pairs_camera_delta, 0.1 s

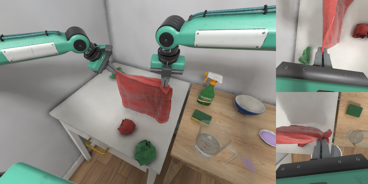R 109 -37 527, 8 62 78, 98 11 -18, 3. L -115 -101 620, 46 38 80, -39 90 -21, 3. Base. Head 17 42. Camera 1388, 0 -74 -67

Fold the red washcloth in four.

R: position x=-5 y=+3 z=-12 rotation rx=-0.2 ry=+0.1 rz=+0.0 grip=+1 | L: position x=-6 y=+2 z=-13 rotation rx=-0.1 ry=+0.0 rz=+0.2 grip=-2 | base forward=+0 left=+0 turn_left=+0.0 | head pan=-0.1 tilt=-0.1
